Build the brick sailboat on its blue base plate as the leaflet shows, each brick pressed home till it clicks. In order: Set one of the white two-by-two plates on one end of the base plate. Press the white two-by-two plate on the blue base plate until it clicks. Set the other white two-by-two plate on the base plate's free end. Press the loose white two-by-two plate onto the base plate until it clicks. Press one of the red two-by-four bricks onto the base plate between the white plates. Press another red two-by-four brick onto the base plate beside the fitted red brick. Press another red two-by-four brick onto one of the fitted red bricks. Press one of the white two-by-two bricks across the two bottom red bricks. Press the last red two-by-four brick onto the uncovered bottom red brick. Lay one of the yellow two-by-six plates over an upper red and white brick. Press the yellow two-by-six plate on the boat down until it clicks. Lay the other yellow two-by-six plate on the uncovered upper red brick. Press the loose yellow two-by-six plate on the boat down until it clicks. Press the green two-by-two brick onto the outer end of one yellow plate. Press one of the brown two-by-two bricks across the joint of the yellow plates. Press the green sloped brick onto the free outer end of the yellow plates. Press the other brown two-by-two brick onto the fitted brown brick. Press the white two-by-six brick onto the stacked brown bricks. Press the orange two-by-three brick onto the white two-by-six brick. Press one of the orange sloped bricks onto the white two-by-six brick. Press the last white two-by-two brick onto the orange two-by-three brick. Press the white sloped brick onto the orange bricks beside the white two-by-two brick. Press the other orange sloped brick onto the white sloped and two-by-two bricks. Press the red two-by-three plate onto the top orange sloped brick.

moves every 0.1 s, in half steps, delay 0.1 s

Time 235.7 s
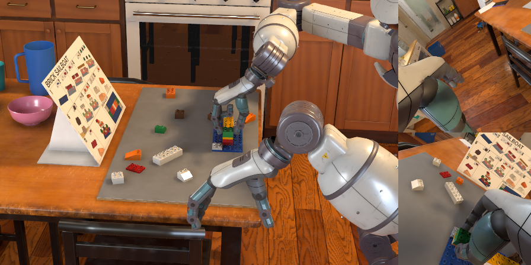C526 R524718696499600497400499508016t521533653i523583655m509556579e584659807 L516681521500600500600500493119t521513652i530370654m506370654e633691495

R494470527500490500500t500494500i499506500m500500507e534482528
R489474554500478500500t499496500i499504500m500500507e566488549
R483484582500468500500t500499500m500500508e594494563
R483496597500462500500m500499506e608500565
R482504604500460500500e609504558
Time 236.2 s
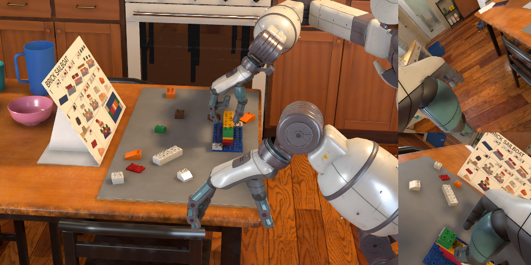C526 R522712706500600498400499495024t521527653i522589654m509556587e596655815 L516681521499600500600501493119t521513652i530370654m506370654e632691495

R480504603501458501500m500499504
R479504602501460501500m500500502
R480504603500460500500
R480506603500460500500
R480510600501460501500
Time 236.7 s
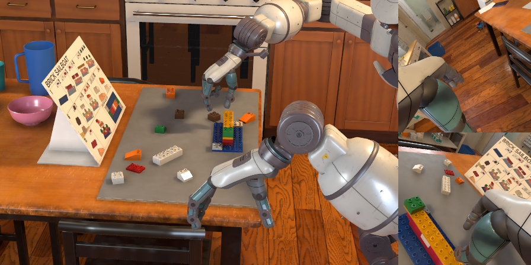C526 R517713732500600499409500459023t522528653i522589655m509554592e620657827 L516681521499600500600501493119t521513652i530370654m506370654e633692495

R481526587501464501500m500500501e532504510
R485542570501472501500e516506503
R492544541503484500500e509510502
R498536517501492499500e500508500
R500520503
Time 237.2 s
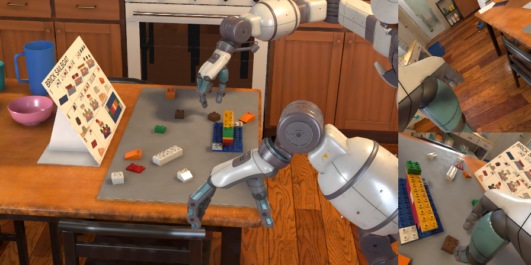C526 R513720752500600500423500436023t522528653i522589655m509554593e628659829 L516681522499600500600500493119t521513652i530370654m506370654e633691495

hold
hold
hold
R505504494
R511512488
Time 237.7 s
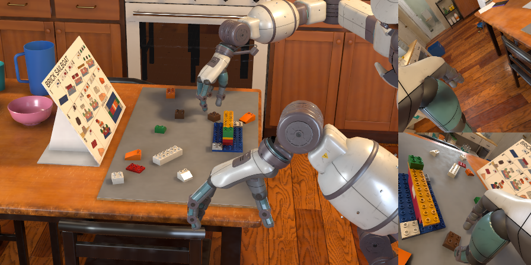C526 R513723752500600500424500435023t522528653i522589655m509554593e627659829 L516681522500600500600500493119t521513652i530370654m506370654e633691495

R511528488501500501500
R507538493
R505536497
R501524499
R500512500
